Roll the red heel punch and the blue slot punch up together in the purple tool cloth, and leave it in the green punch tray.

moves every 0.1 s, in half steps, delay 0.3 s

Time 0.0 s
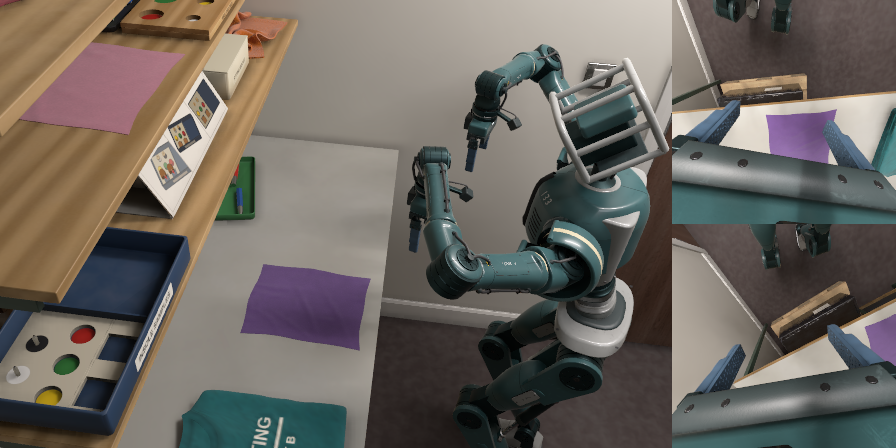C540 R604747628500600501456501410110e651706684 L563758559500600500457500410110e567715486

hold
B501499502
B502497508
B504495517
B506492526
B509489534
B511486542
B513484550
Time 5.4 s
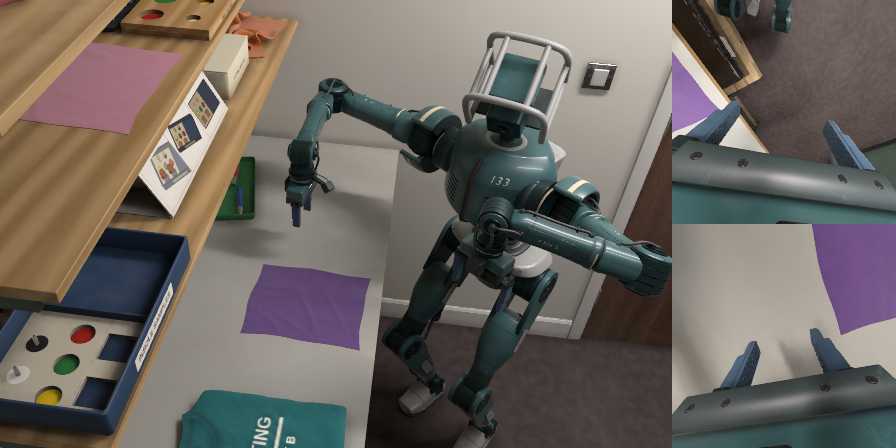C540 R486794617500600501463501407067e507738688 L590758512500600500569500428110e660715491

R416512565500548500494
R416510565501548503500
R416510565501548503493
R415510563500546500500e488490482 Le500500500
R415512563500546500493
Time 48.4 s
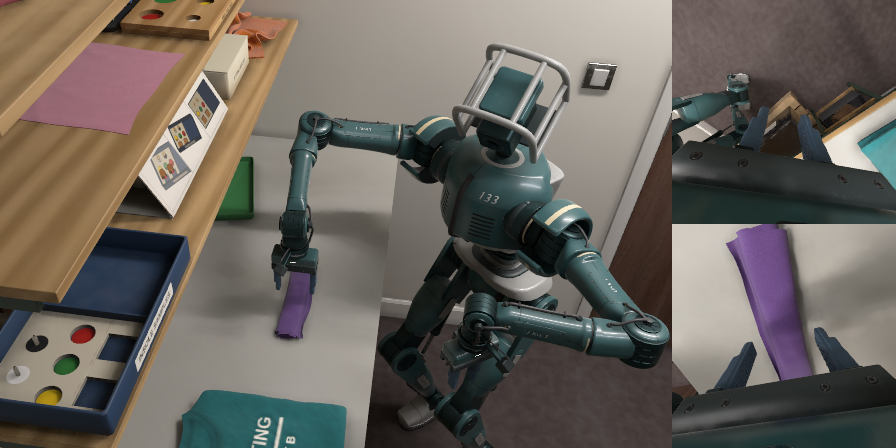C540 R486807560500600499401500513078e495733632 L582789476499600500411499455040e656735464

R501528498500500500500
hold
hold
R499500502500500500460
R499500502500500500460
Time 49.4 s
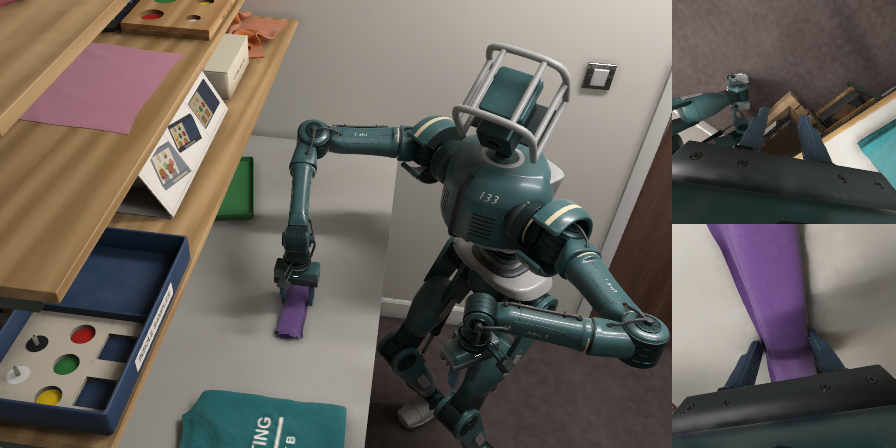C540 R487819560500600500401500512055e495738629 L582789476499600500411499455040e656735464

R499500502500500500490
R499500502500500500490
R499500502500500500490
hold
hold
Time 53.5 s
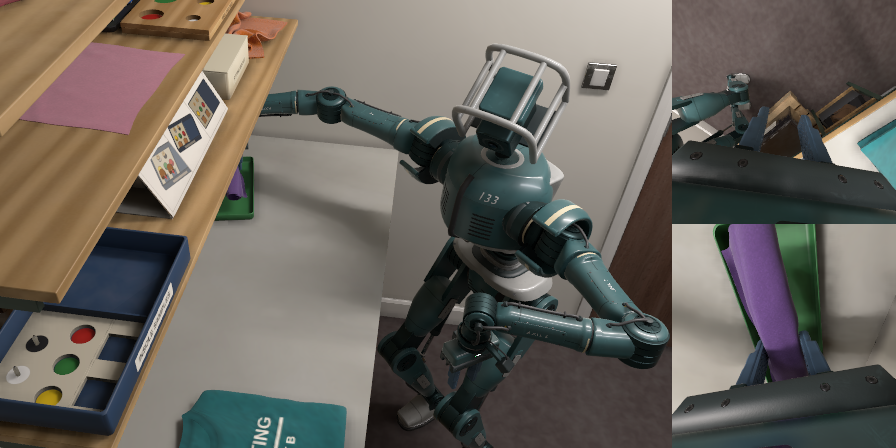C540 R431798676500600500401500486041e506738674 L582789476499600500411499455040e656736464

R506548499498504499500
R507560500498504499500
R507558500500504500500
R507546500
R506532499
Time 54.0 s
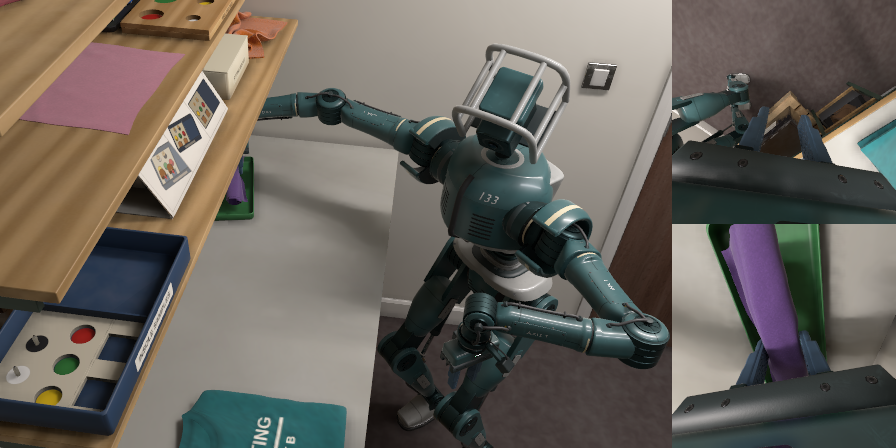C540 R432803676500600500401500488041e506739674 L582789476499600500411499455040e656736464

R504524501
R503520499
R503510499
hold
hold
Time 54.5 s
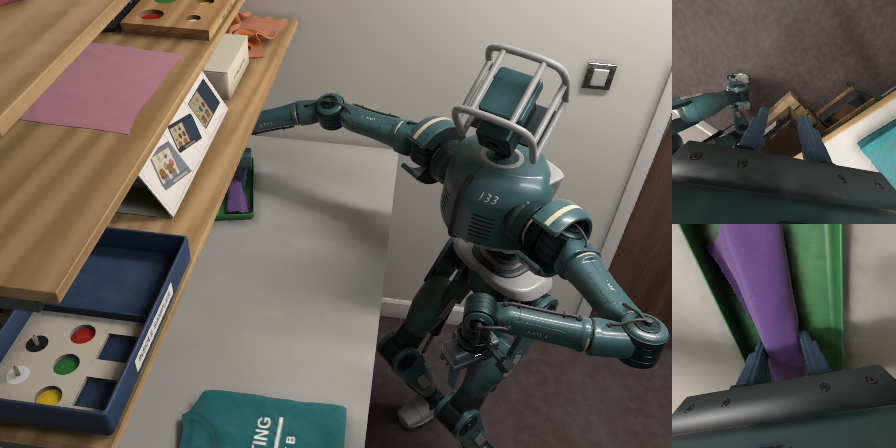C540 R433815676500600500401500489041e506744674 L581789476499600500411499455040e656736464

hold
R500504500500500500515
hold
hold
hold
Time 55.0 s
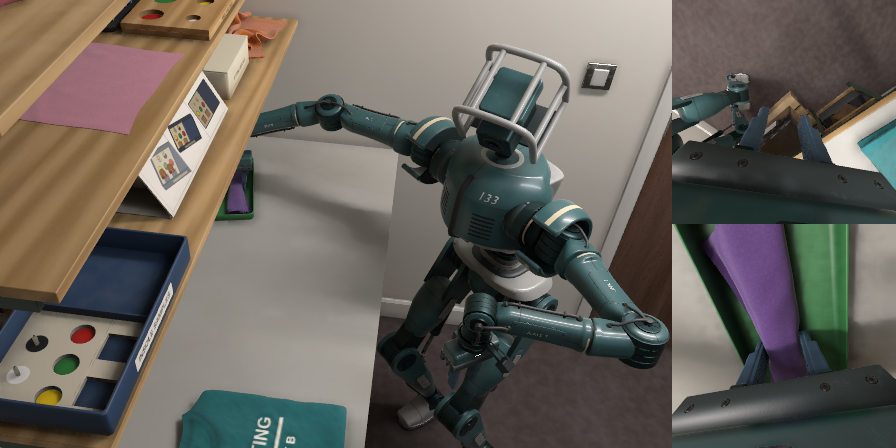C540 R433817676500600500401500489041e506744674 L582789476499600500411499455040e656736464

R500482500
R500454500
R504434501
R514430500
R534440499
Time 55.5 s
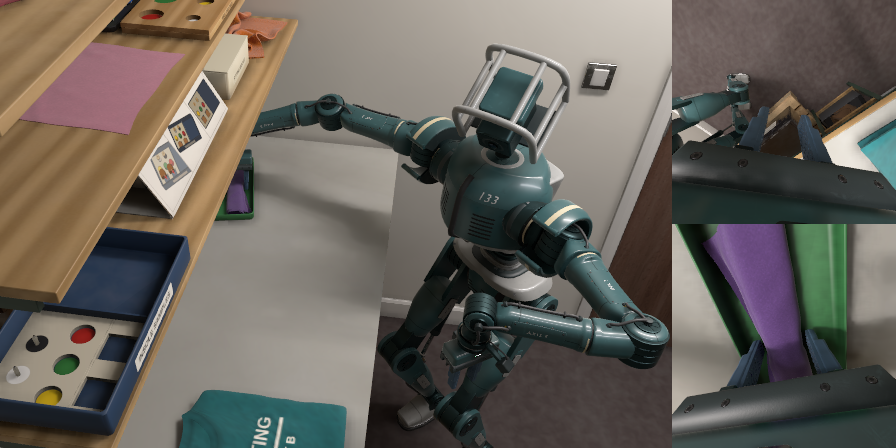C540 R433814676500600500401500489056e506744674 L582789476499600500411499455040e656736464

R563456496
R585472494
R594484493
R595490494
R595492494
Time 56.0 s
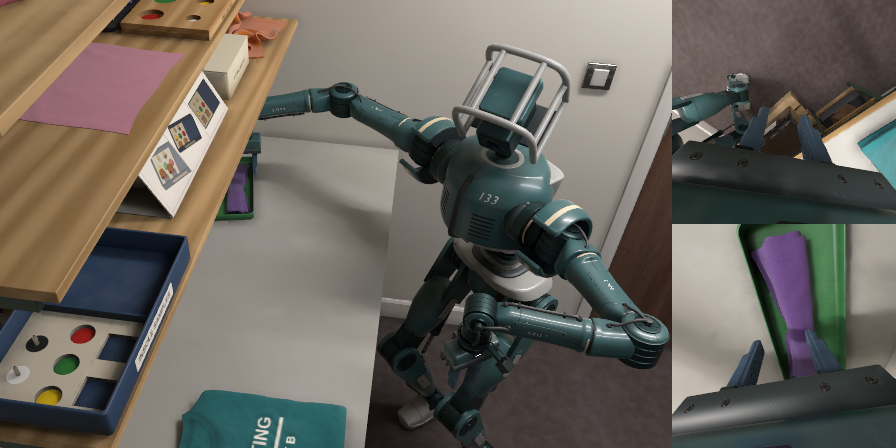C540 R446799675500600500401500489056e519741690 L582789476499600500411499455040e656736464

R596492492e575538543
R596490492e569538534
R577494493499502497500e552528523
R538498497e527514510
hold
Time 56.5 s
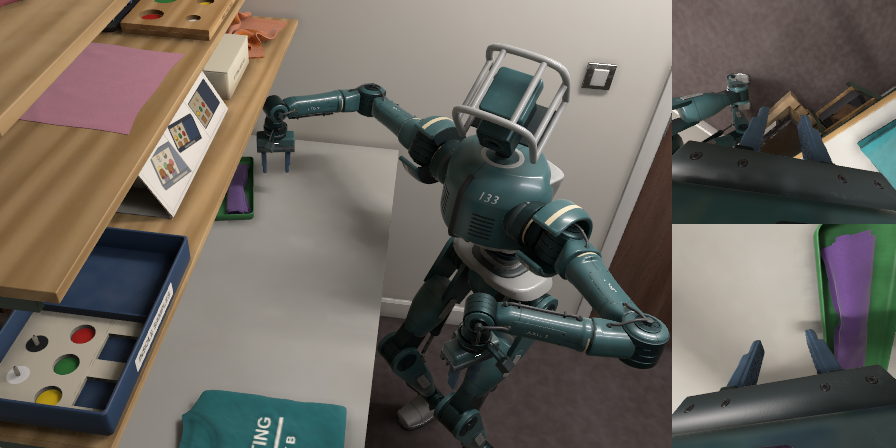C540 R468797673499600500401499489056e535749701 L582789476499600500411499455040e656736464

R500502500
hold
hold
hold
hold
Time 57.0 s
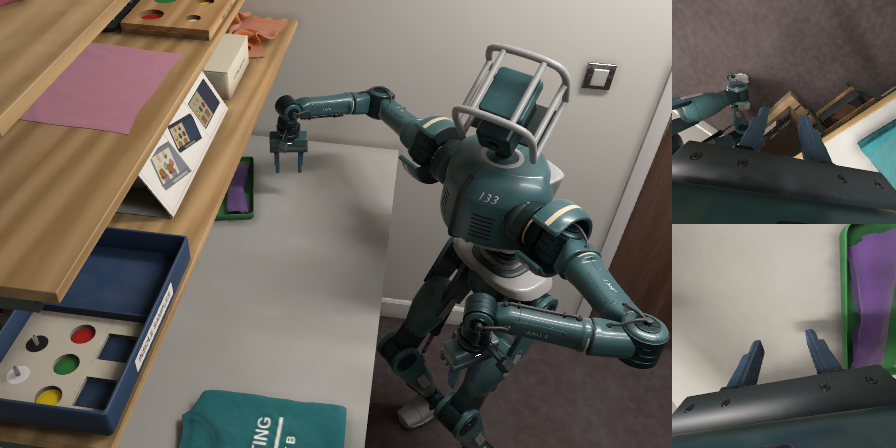C540 R476796672500600500400500490056e542753704 L582789476499600500411499455040e656736464

hold
hold
hold
hold
hold
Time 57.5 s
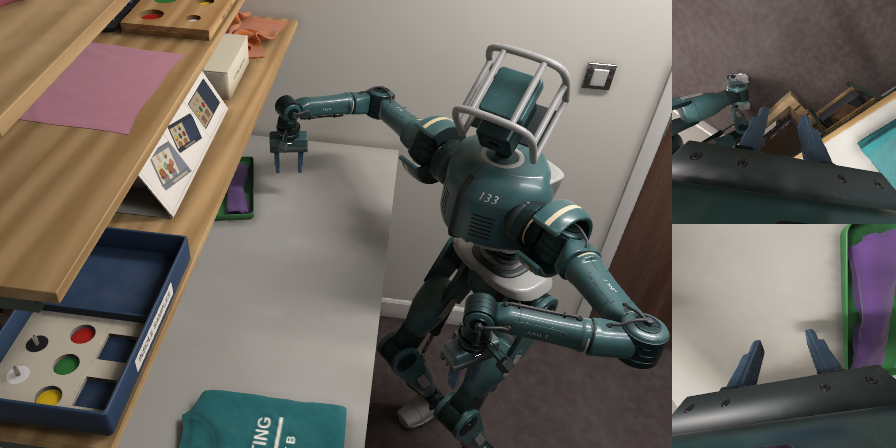C540 R476796672500600500400500490056e542752704 L582789476499600500411499455040e656736464

hold
hold
hold
hold
hold
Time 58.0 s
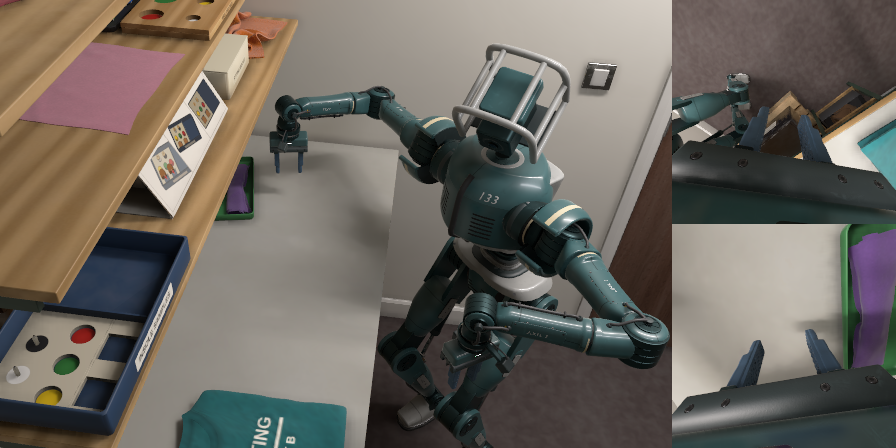C540 R476796672500600500400500490056e542752704 L582789476499600500411499455040e656736464

done
